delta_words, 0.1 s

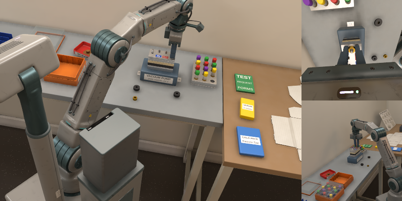R 163 795 1082, 0 100 -1, -14 -1 -99, 17. Base. Camera 931, 6 70 71, 100 -9 0

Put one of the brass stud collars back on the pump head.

R right 0 open 11
